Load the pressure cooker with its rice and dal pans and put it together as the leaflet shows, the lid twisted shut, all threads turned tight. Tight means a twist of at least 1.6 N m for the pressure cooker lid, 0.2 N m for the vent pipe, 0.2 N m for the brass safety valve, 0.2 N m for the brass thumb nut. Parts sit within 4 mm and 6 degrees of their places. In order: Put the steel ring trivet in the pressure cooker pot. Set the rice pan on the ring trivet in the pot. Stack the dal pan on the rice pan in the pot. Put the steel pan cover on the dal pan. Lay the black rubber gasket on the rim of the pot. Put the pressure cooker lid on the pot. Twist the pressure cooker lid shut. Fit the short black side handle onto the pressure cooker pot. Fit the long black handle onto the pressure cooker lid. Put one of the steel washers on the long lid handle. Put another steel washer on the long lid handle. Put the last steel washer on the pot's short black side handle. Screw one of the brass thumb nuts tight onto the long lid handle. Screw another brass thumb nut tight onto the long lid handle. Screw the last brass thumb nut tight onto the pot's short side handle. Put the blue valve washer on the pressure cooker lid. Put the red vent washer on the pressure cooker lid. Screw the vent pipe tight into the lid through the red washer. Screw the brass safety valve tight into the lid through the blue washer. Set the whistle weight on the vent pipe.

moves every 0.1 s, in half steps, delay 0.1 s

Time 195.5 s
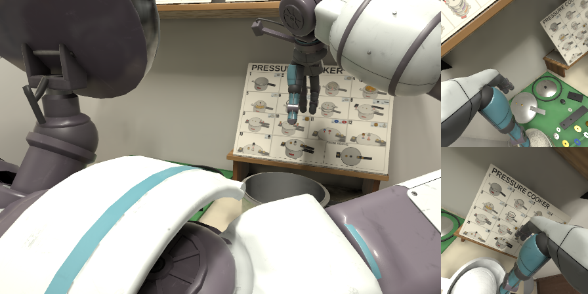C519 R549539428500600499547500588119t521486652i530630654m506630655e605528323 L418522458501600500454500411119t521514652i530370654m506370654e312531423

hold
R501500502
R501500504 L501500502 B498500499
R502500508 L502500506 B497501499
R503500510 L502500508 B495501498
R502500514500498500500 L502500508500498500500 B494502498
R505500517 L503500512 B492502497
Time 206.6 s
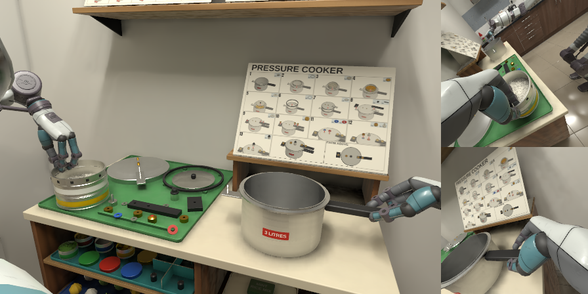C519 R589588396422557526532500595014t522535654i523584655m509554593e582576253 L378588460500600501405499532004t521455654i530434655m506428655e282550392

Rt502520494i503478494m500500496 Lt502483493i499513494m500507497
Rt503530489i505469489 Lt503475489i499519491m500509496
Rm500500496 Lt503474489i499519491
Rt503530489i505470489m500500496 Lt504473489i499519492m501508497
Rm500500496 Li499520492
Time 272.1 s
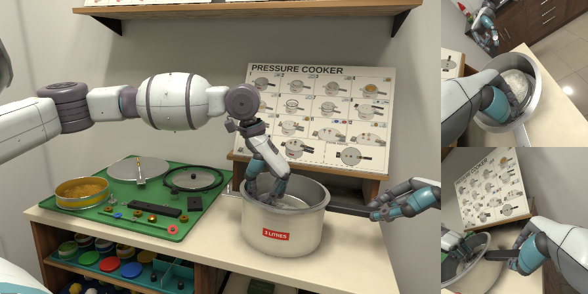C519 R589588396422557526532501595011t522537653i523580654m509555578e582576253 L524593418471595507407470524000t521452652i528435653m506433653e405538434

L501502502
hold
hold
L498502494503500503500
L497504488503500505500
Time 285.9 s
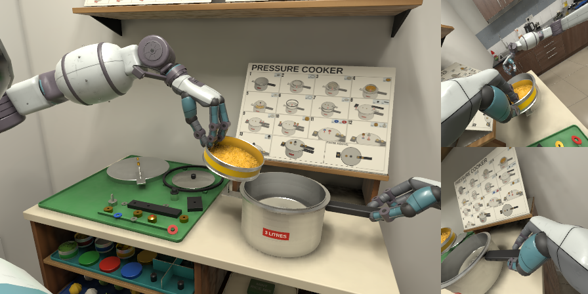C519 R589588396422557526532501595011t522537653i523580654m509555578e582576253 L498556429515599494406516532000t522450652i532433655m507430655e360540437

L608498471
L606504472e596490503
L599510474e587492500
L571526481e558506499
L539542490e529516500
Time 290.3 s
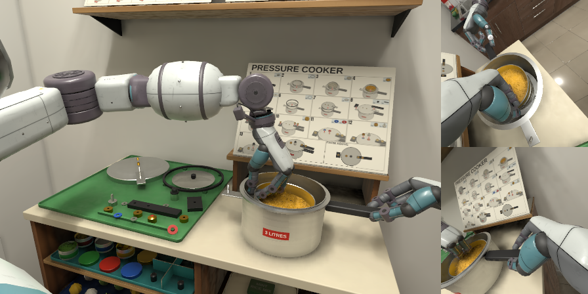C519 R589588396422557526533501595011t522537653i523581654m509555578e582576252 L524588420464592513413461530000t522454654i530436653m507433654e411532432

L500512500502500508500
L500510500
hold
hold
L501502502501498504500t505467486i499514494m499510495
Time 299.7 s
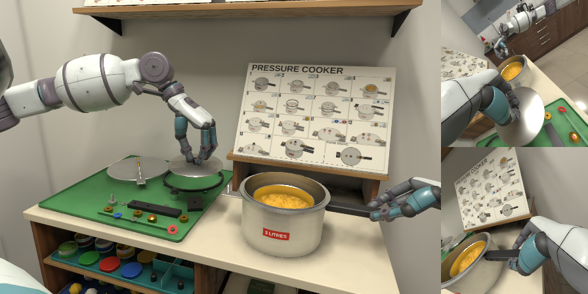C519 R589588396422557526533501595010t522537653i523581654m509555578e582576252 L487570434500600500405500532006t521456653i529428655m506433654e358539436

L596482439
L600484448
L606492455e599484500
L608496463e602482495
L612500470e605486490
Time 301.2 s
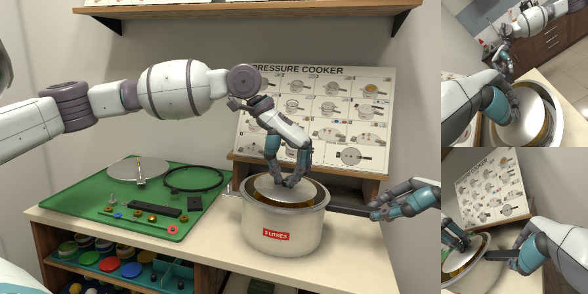C519 R589588396422557526533501595010t522537653i523581654m509555578e582576252 L539575414500600500405500532006t521456653i529428655m506433654e405538434

L495526497e490506503
L496532499
L496524501
L498516501
hold
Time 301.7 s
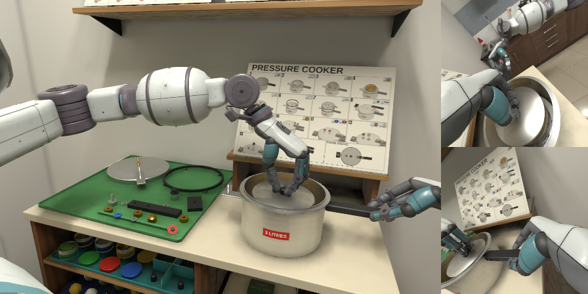C519 R589588396422557526533501595010t522537653i523581654m509555578e582576252 L538581414500600500405500532006t521456653i529428655m506433654e404541435

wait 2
L499502498
L499504498
L500508500
L500510500
L500510500i500518493m500504498
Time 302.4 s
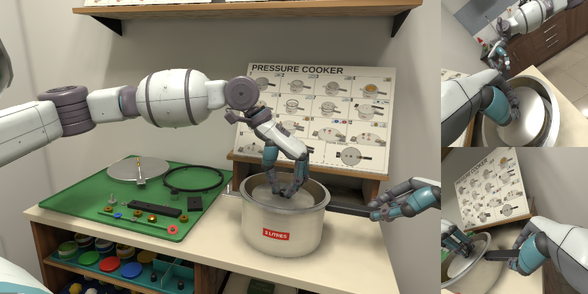C519 R589588396422557526533501595010t522537653i523581654m509555578e582576252 L538582414500600500405500532006t521456653i529428655m506433654e403542435

L500498500
Li500517494
hold
hold
hold
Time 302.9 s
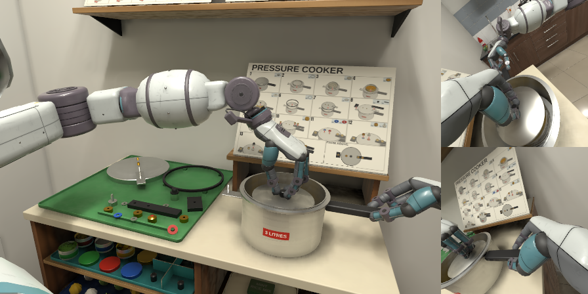C519 R589588396422557526533501595010t522537653i523581654m509555578e582576252 L538582414500600500405500532006t521456653i530428655m505433654e404542435

hold
Lt502487496i499511496m501502499
Lt500498500i500502500m500501500
Lt500501500i500499500m500499500
hold
Lt500500499i500499499m500499499
Lt500500499m500499500
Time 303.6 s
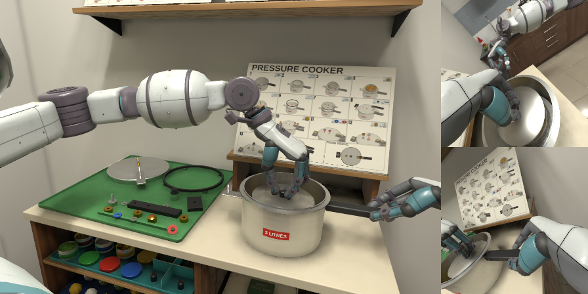C519 R589588396422557526533501595010t522537653i523581654m509555578e582576252 L538582414500600500405500532010t520459653i531426655m505431654e404542435

Lt500504500i500496500m500496500
Lt501508500i500492500m500488500
Lt501506500i499493500m500487500
Lt501502501i499497500m500493501
Lm500499501
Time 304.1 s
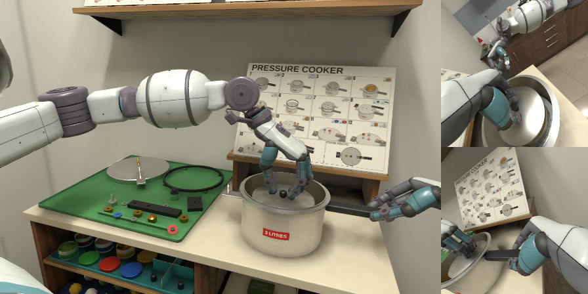C519 R589588396422557526533501595010t522537653i523581654m509555578e582576252 L538582414500600500405500532026t521465653i530419655m505419654e404542435

Lt500499500i500501500
hold
hold
L500490500500498500500
L502464499500492500500
L499444502500484500500
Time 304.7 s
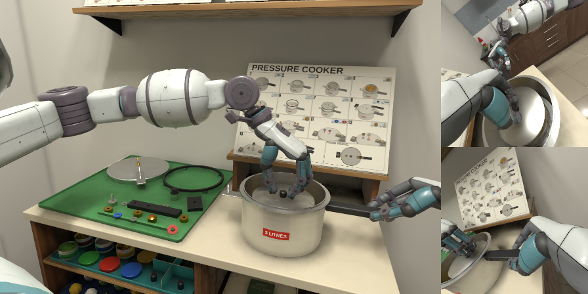C519 R589588396422557526533501595010t522537653i523581654m509555578e582576252 L539579414500600500405500530025t521464653i530420655m505419655e404540435

L490448509500474500500e483450498
L477466521500464500500e463452502
L455484535500460500500
L440494545502460499500
L434498547502462499500
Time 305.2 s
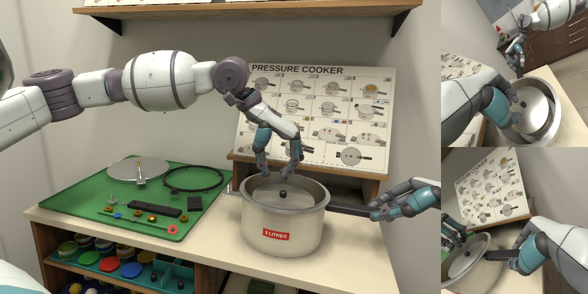C519 R589588396422557526533501595010t522537653i523581654m509555578e582576252 L530572421500600500400500500025t521464653i530420655m505419655e392531436

L434496547500462500500
L434498547501462502500e434482501
L434500549501460502500e437478498
L434498549500460500500e435480497
L430504550500462500500
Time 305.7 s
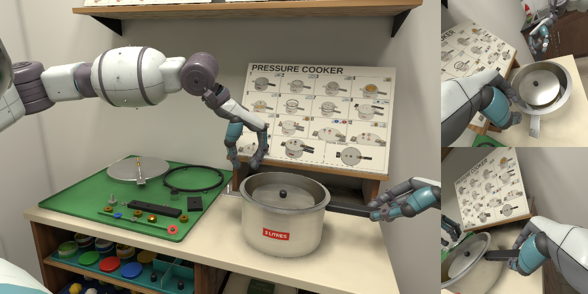C519 R589588396422557526533501594010t522537653i523581654m509555578e582576252 L513571433500600500406500465025t521464653i530420655m505419655e374527436

L429512550501468502500
L429524550501472502500
L434530547501478502500e439510496
L439532543502484501500e441514495
L443532542502486501500e445514494
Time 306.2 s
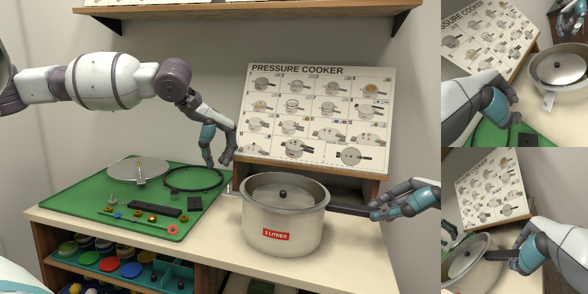C519 R589588396422557526533501594010t522537653i523581654m509555578e582576252 L495577445500600500417500444025t521464653i530420655m505419655e358529435

L442536540500486500500e447520494
L444534540500488500500e450518493
L442536540500488500500e448520491
L442536540501488502500e450520491
L442536540501486502500e452518490
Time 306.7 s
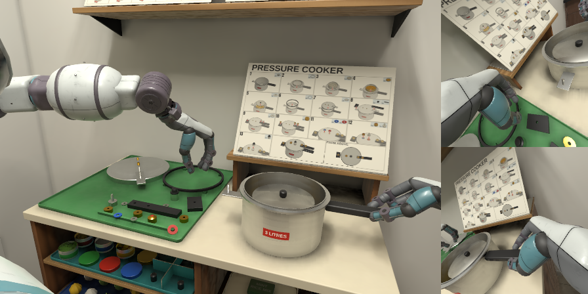C519 R589588396422557526533501594010t522537653i523581654m509555578e582576252 L480586456500600500424500435025t521464653i530420655m505419655e344534433

L442534540500486500500e453518488
L442534540500488500500e455518487
L442536540500488500500e457518487
L444534540500488500500
L450532536500488500500
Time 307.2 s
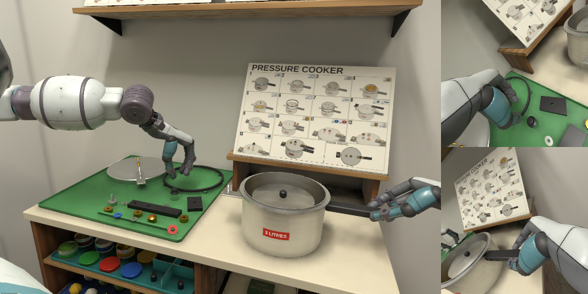C519 R589588396422557526533501594010t522537653i523581654m509555578e582576252 L465595466500600500432500426025t521464653i530420655m505419655e333539429

L460524529501490502500
L479512516
hold
L501500498500500500500
hold
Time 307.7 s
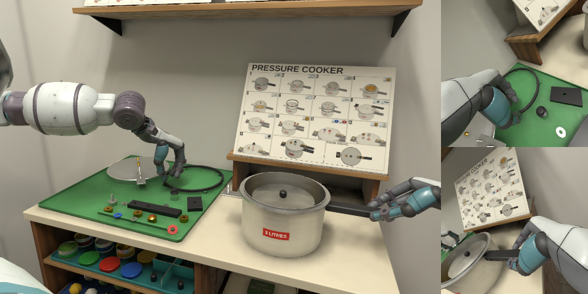C519 R589588396422557526533501595010t522537653i523581654m509555578e582576252 L460598470500600500436500424025t521464653i530420655m505419655e329541428

L500500500
hold
L500508500t500499500i500501500m500502500
L502526499t500498500i500502500
Rt504529490 L504540501t500501500i500501500m500501500
L504542501t500500501e501512502
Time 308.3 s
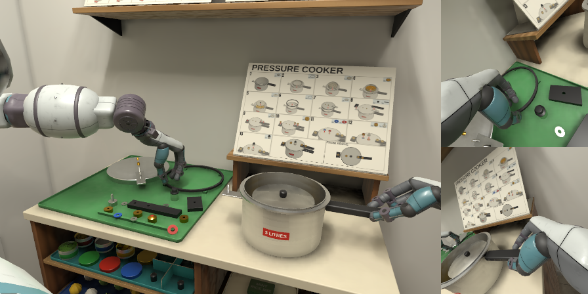C519 R589588396422557526533501595010t522537653i523581654m509555578e582576252 L460603470500600500436500424022t521463653i530421655m505421655e330543428

L502534499e502506501
L499518498t500499500
hold
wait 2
Lt500497500i500503500m500503500
Lt500495500i500505500m500505500
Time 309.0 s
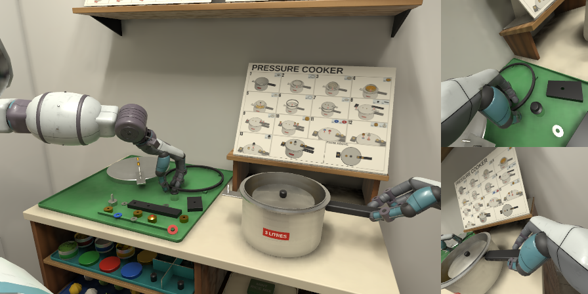C519 R589588396422557526533501595010t522537653i523581654m509555578e582576252 L460607470500600500436500423022t521463653i530421655m505421655e330544429

Li500505500m500505500
Lt500495500i500505500m500505500
Lt500496500i500505500m500505500
Lt500496500i500506500m500506500
Lt500496500i500506500m500506500
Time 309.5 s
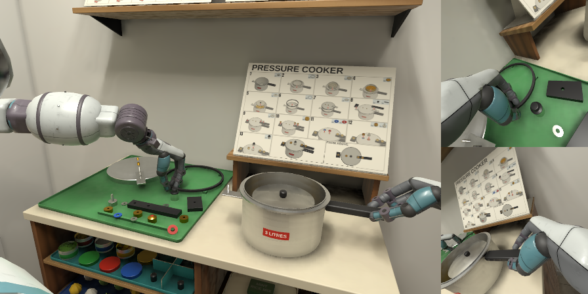C519 R589588396422557526533501595010t522537653i523581654m509555578e582576252 L460607470500600500436500423007t522456653i530429655m505429655e330544429

Lt499500500m500500499
Lt501490497i500506498m501503498
Lt502478492i499513494m501507496
Lt503471488i499517492m501510496
Lt502478492i499513494m500507497
L500490500501500498500
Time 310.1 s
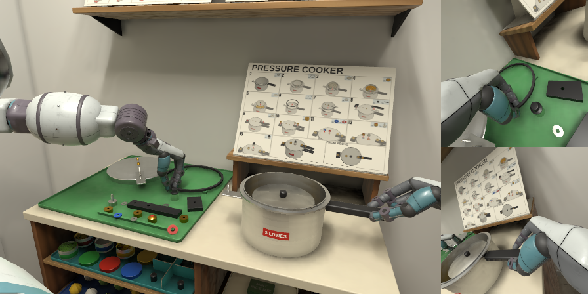C519 R589588396422557526533501595010t522537653i523581654m509555578e582576252 L460607470500600500436500423002t521454653i529432654m506431654e330544429

L500466500505500495500
L497442495508500492500
L491430484510502491500
L484434465510506491500e459482480
L473446437505512495500
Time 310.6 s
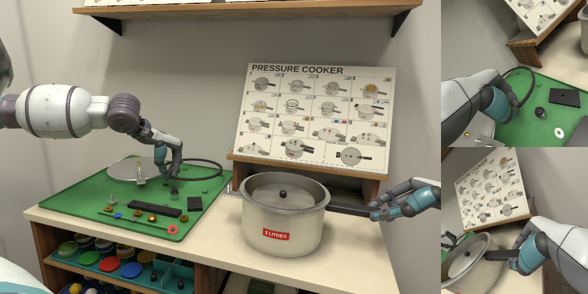C519 R589588396422557526533501595011t522537653i523581654m509555578e582576252 L459595468505600506435508424002t521453653i529432654m505431655e326543427

L463458415502518499500t503478492i500515494
L458464404500520500500
L463466400498520501500t503475490i500517493m501509496e448496466
L478466396498518501500t504473488i500519491m501510495e467488476
L502464398498516501500t504471488i500520491
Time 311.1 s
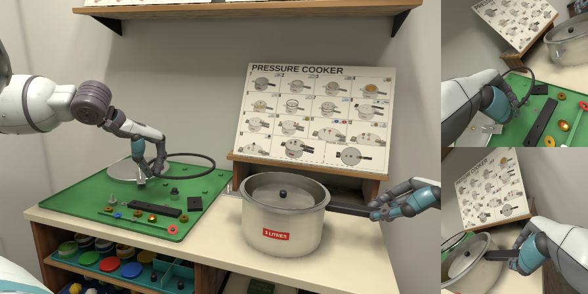C519 R589588396422557526533501595010t522537653i523581654m509555578e582576252 L450584442509599508424512437001t521453653i528431654m506431655e310540418

L530466405498512501500t504472488
L558464416i502521491
L577466424e589460545
L585468430e601454545
L586468434498502501500e608452539
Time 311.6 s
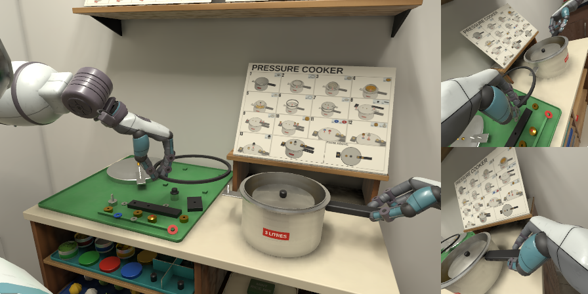C519 R589588396422557526533501595011t522537653i523581654m509555578e582576252 L465575421509599507420511441002t522453653i532432655m506431655e326532425

L587472437e611454535
L587476446500506500500
L588482456502508499500
L585492469500510500500
L583498478499512498500e584486513
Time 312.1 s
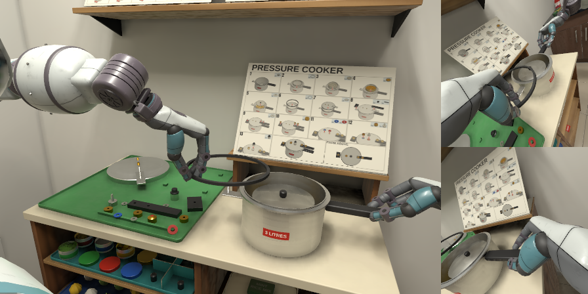C519 R589588396422557526533501595010t522537653i523581654m509555578e582576253 L488569408508600506417510445002t522453653i533432654m506430655e353524433

L581502487499514498500
L580504489501516498500
L577508492499516498500
L575506494499516498500e561502504
L567506495499514498500
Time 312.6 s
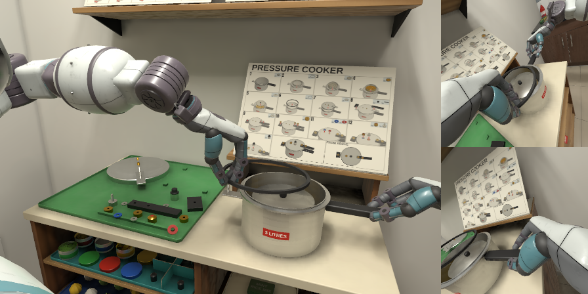C519 R589588396422557526533501595011t522537653i523581654m509555578e582576252 L508571405509600504410509457002t522453653i533432655m506430655e373523435

L554504494501512498500
L528504497
hold
hold
hold
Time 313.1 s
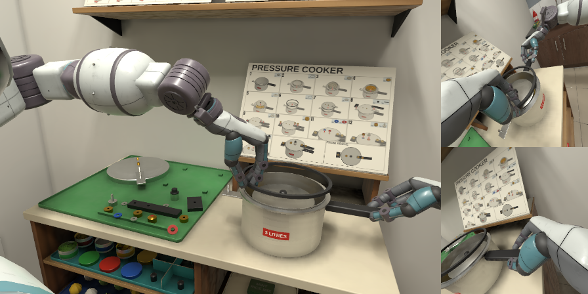C519 R589588396422557526533501595011t522537653i523581654m509555578e582576252 L515571404510599504408510461002t522453653i533432655m506430655e379524435

hold
L503516503499500502500m501512494
L505530505
L505534503499498502500
L502524499
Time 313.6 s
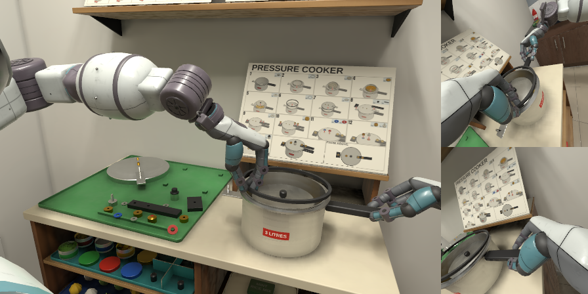C519 R589588396422557526533501595011t522537653i523581654m509555578e582576252 L516576405508600503408509461002t522453653i533432654m506431655e380526436

L499512498501500502500
L500504500
hold
hold
Lt503478492i497516494m500509496
Lt501493498i499505498m500503499
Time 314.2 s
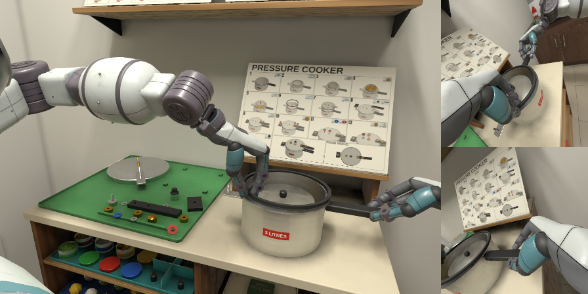C519 R589588396422557526533501595011t522537653i523581654m509555578e582576252 L516578405507600503408508461002t522453653i533432654m506431655e381527436

Lt500501500i501500500m500499500
Li501499500
Lm500499500
Lt500500499i500499500m500499500
Lt500502499i500497499m500497499
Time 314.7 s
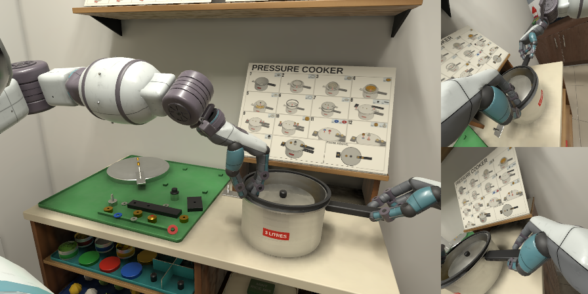C519 R589588396422557526533501595011t522537653i523581654m509555578e582576252 L516578405507600503408508461006t523456653i533430655m506429655e381527436

Lt499505500i499494499m500494499
Lt499505501i498494500m500496500
Lt499503500i498497500
Lt499501500i498499500
hold
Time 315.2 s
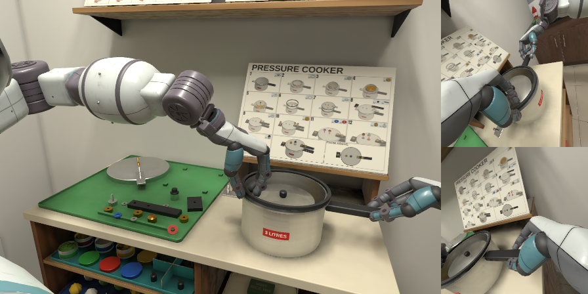C519 R589588396422557526533501595011t522537653i523581654m509555578e582576252 L516578405507600503408508461017t521461653i530424654m506424655e381527436

hold
hold
L504498499e505488497
L523484500
L548468502499498502500
L582474503499496502500
